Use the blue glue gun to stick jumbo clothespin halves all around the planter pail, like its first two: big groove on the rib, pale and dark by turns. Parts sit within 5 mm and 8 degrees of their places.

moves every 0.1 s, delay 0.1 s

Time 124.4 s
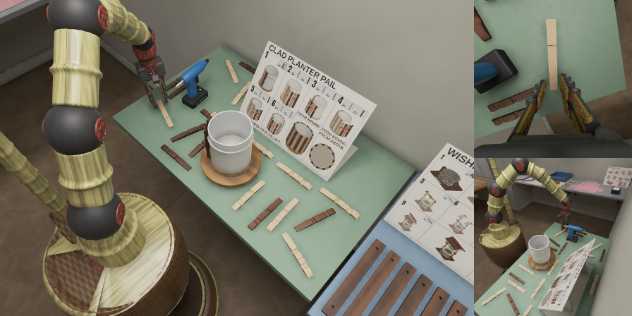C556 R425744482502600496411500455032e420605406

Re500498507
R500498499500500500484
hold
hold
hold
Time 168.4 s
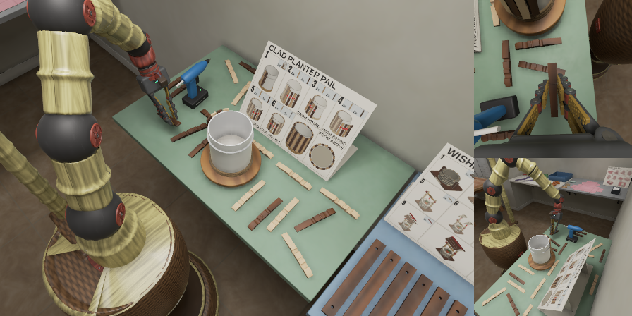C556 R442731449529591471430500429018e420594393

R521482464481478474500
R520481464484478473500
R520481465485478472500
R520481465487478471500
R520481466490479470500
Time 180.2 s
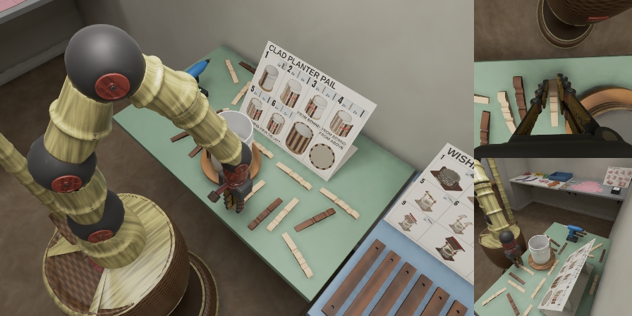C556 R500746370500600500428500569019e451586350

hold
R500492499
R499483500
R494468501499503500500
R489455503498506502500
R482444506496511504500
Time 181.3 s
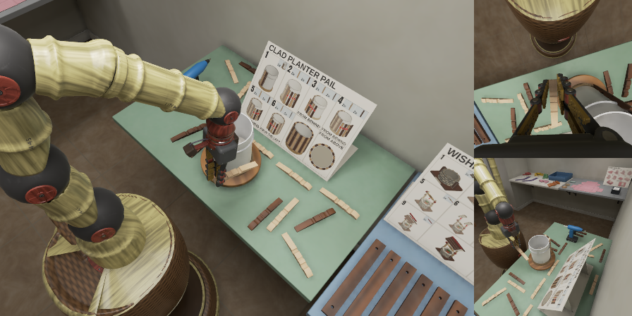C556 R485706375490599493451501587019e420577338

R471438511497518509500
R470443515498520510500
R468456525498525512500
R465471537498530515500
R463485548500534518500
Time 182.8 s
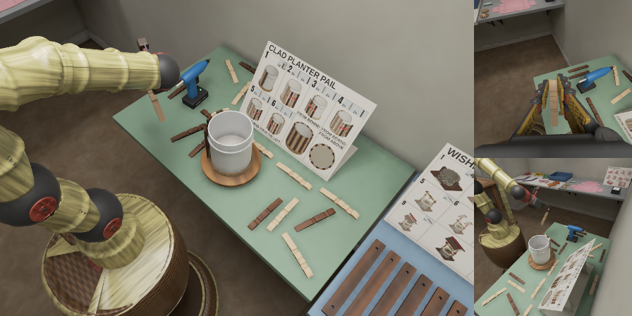C556 R432680446464566566588500548019e409577325

R488532558
R487532557502501500500
R486532554503500501500
R488532545509500504500
R491531534517501508500
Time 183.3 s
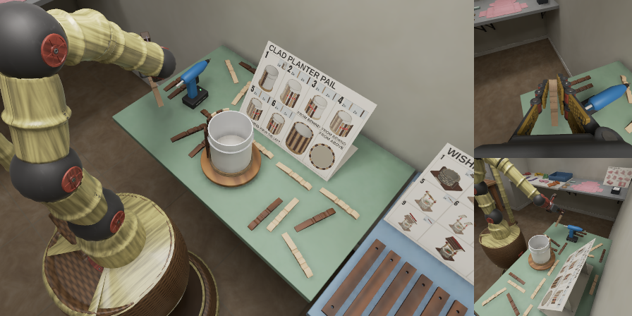C556 R425698476464563568589501546019e423580354

R496529518526501513500
R501526505532501516500
R505521498530502514500
R505515497523502511500
R503506497513501506500
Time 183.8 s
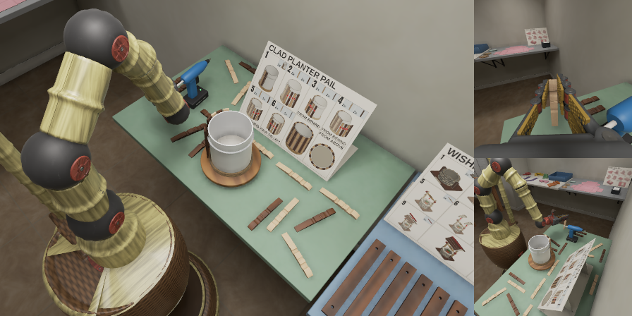C556 R424711483455519587589500546019e436601381

R501502497
hold
hold
hold
hold
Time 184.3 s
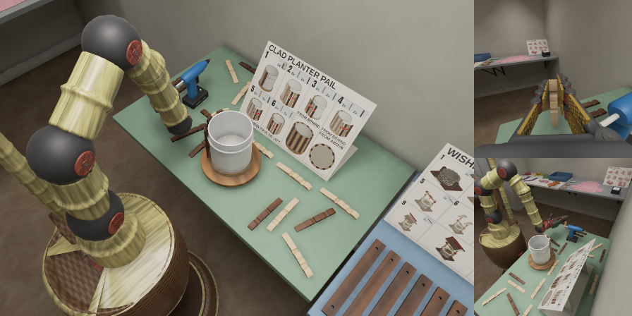C556 R424713483455511589589500545019e440607387

hold
R500498498
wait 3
R501502498
R502507496
R504509491
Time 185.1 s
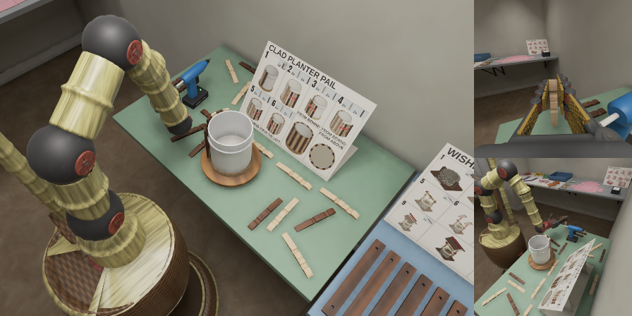C556 R424713483455511589589500545019e440608388

R506508487499500500500
R509505481497500498500
R510505477494500497500
R512508473490500495500
R514511472487500493500
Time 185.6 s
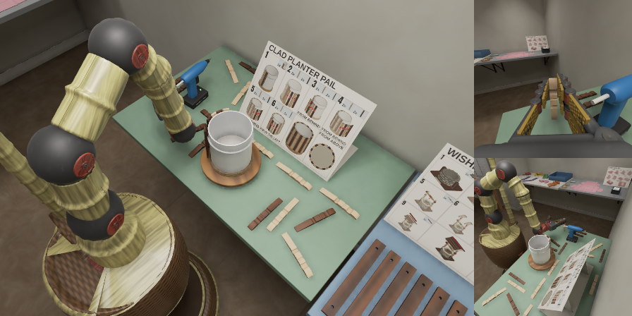C556 R427717477455514588589500545019e443608385

R514515472485500492500
R512517474483500492500
R509518479482500491500
R507518484483500491500
R505517488483500491500
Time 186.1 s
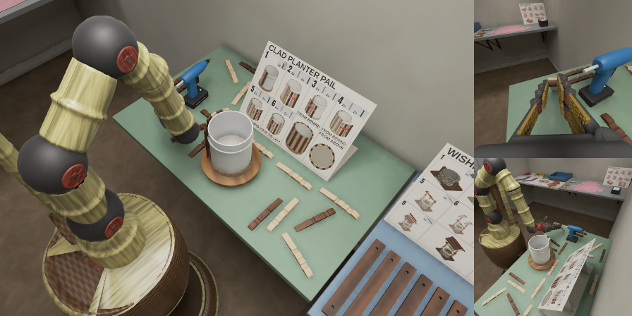C556 R435725462459543580589500545019e442598374

R505516489483500491500
R505514490483500491500
R504515491483500491500
R502514494483500491500
R501512496484500491500
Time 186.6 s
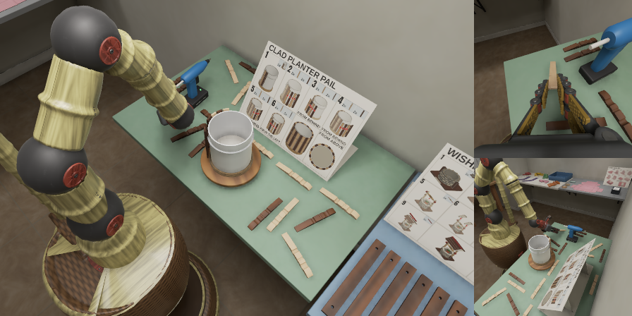C556 R437735457468571563589500545019e436593372

R501511497484500492500
R500510498484500492500
R500508499484500492500
R500506500485500492500
R499506500486499493500
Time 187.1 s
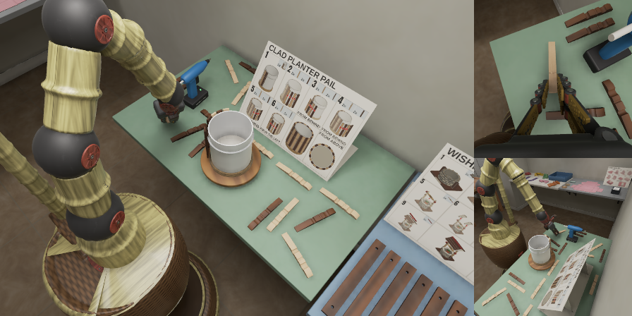C556 R437741457480590539589500545019e433589380

R499506500487499493500
R499505499487500493500
R500503499488501494500
R500502499490501495513
hold
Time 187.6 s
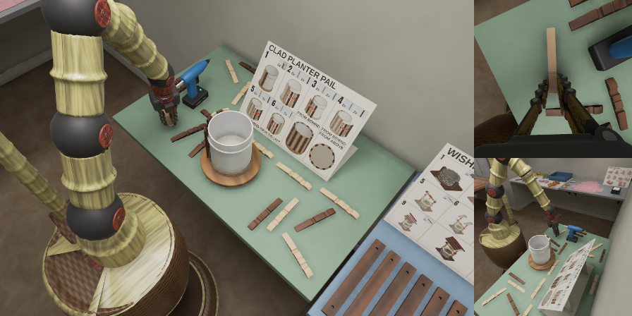C556 R437744458491598517589500545019e429589389

hold
R501499498
hold
hold
hold
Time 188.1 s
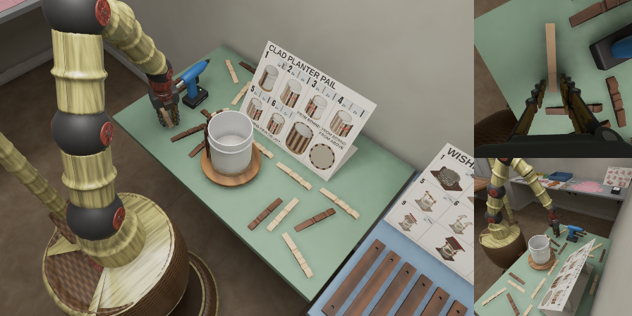C556 R437745458493599513589500545032e429590390

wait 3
R500498498
hold
hold
R500491498
R500482497500498500540
R498470495502491501540
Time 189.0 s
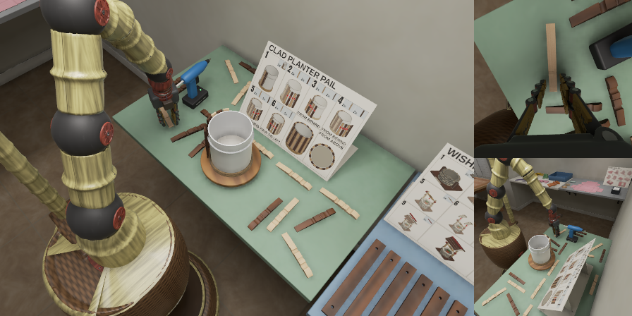C556 R437744457493599512589500545032e429589390

R495462493504483502540
R490460493505472504540
R486463494506464507540
R484464495506457510540
R482462495506452512535
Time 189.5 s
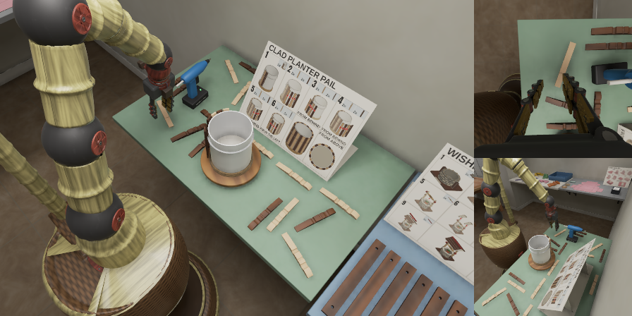C556 R432725454480597515561500579049e427582375

R483465497504448513500
R486471500502447514500
R492482505498447515500
R498492510496448515500
R501498513493448513500
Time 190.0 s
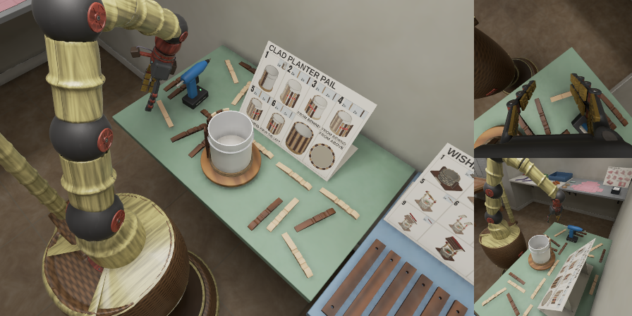C556 R426711454457590492482500598080e431585381

R502499513492447512500
R501499512490447510500
R502499512488448508500
R503499513487448505500
R504499514486447502500
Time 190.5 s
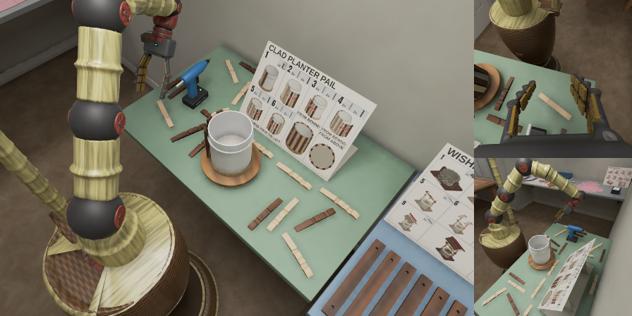C556 R427710463477575438406500534080e430605411

R504499515486447499500
R504499515486447497500
R505499517487449495500
R507500521489452493500
R512504530493462493500
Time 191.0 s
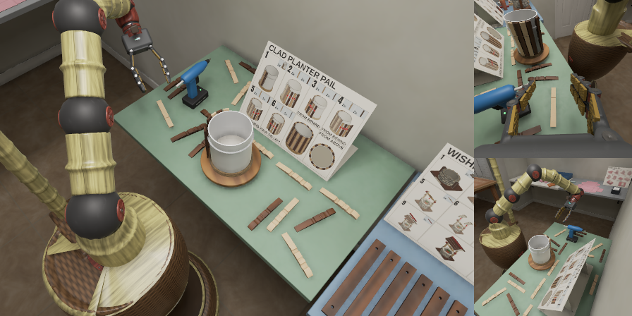C556 R429710470538559429412499452080e410620426

R518509540496475495500
R523514549498487497500
R526517552
R523515544
R516510529
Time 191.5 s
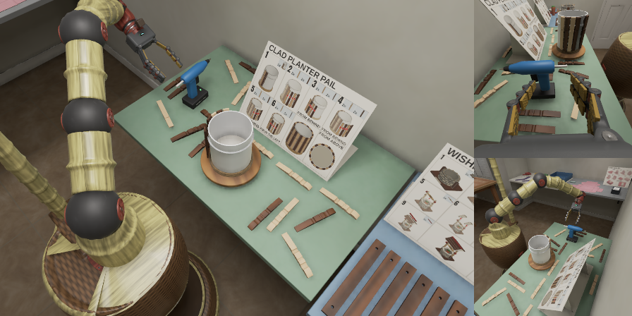C556 R438715492567550445437499422080e404635435

R508504514
R503500504
hold
hold
hold
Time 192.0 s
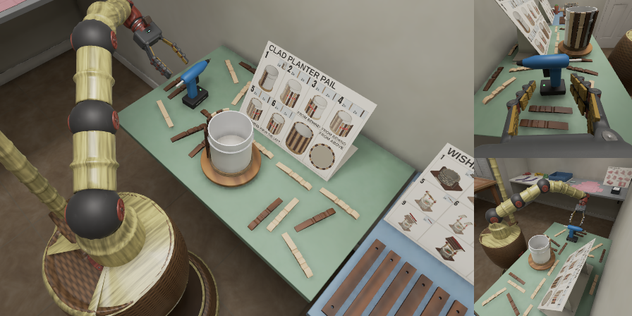C556 R443719501568550446438500422080e406645440

hold
R504501496
R508504492500499500500
R515508487
R520512483500499500500
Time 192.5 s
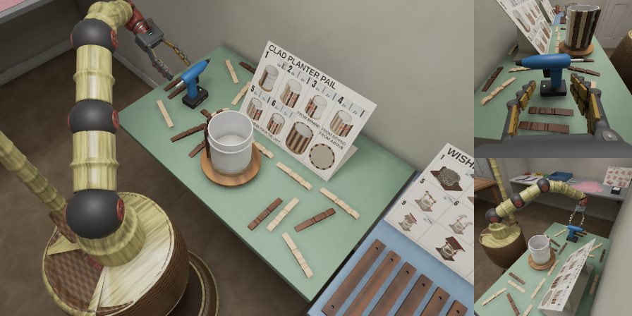C556 R445720499568550447439500421080e407644439

R524515481
R523515481
R521513482
R517511484
R512506490
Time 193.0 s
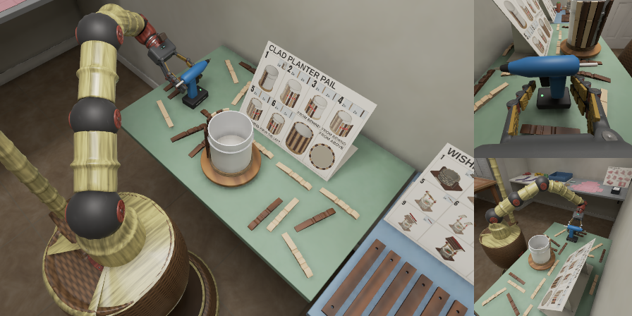C556 R457729490569549447439500421080e412639437

R507503494
R503500496
hold
hold
R500498499501499500483
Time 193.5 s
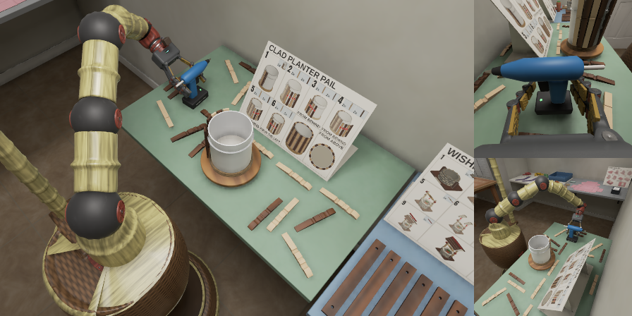C556 R460731488569550447439500421080e414638437

hold
hold
hold
hold
hold
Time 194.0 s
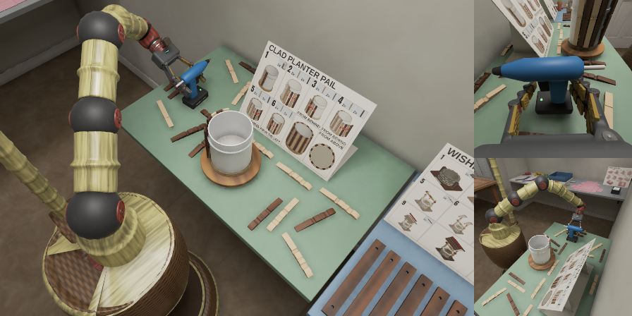C556 R460731488569550448440500420076e414637436

hold
hold
R500498498500500500491
hold
hold
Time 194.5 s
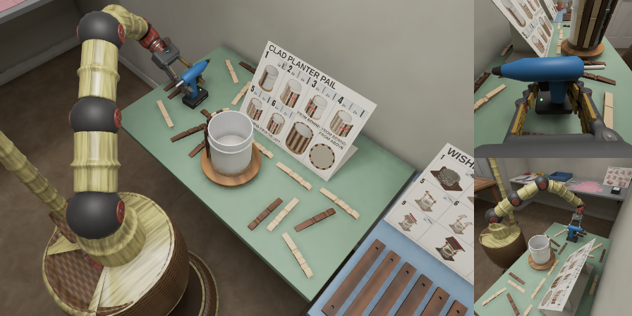C556 R460731488569550448440500420056e414637436

R500498499500500500497
hold
hold
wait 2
R500494499
R500490498500501500500
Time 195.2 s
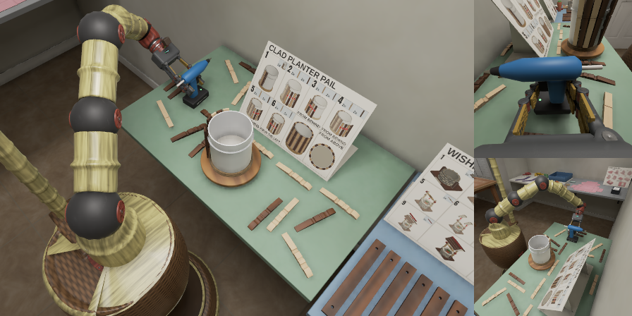C556 R460731488569550447440500420052e414637436

R498483492500503501500
R495480483500506501500
R492480470499512501500
R489484460498517502500
R487487454497520503500
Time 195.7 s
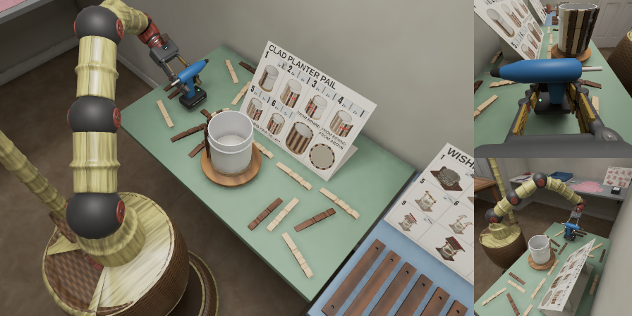C556 R457723480561550439430498428052e415632433

R486488451497522503500
R486489450498522503500
R485489450498522503500
R485488450498522503500
R485489450498523503500
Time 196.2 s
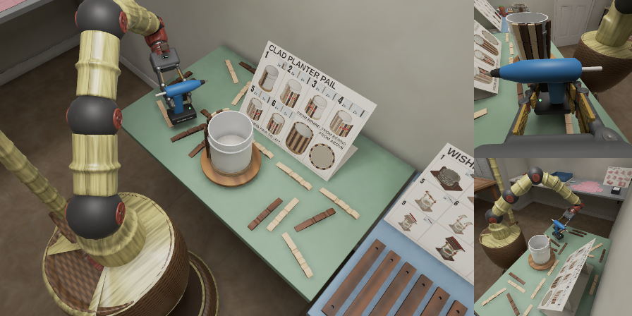C556 R450718455532550420409491459052e422622426

R486489451498523504500
R486488452499522504500
R486489453499521504500
R486489456499520504500
R489491466500516503500
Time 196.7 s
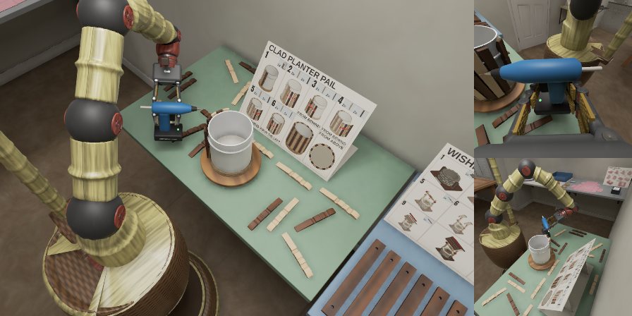C556 R443714432500550413401486492052e430609415

R493494478500510501500
R497496490499505501500
R499498497
hold
hold
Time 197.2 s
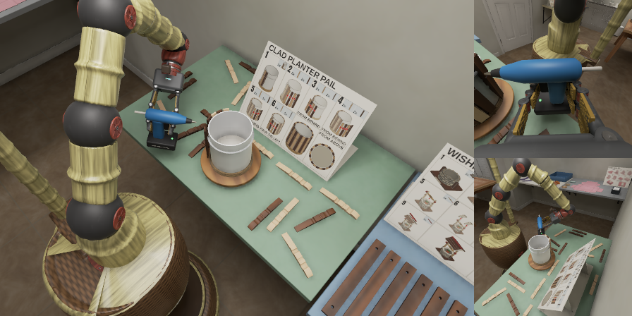C556 R440712423484549414402482509052e434605409

hold
hold
R504498497
R508499496
R513500494
